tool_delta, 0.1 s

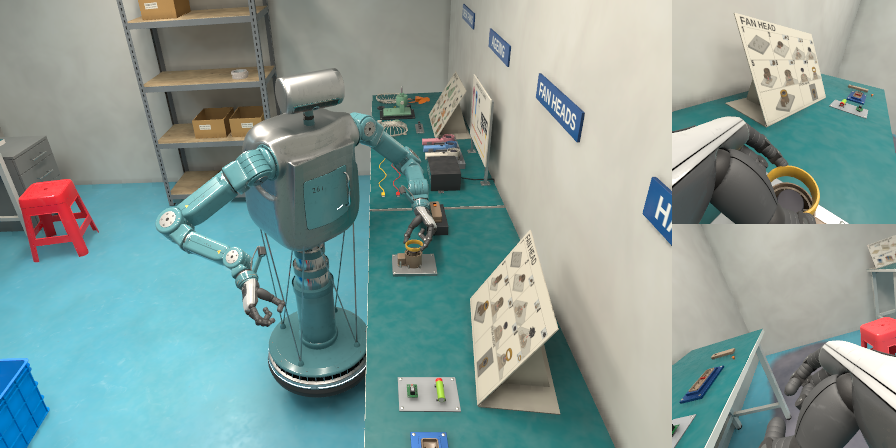R -213 898 1074, 81 50 -31, -37 0 -93, 17, tips 17 24 106, 17 69 107, 7 44 74. L 206 954 1493, -53 65 -55, -72 -1 69, 35, tips 15 -12 124, 15 -80 125, 6 -45 63. Base. Camera 1045, -3 50 87, 100 7 0

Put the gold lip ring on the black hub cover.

R500500500t500500500i500500500m500500500 L495501508500500500485t501479497i502521496m500500500
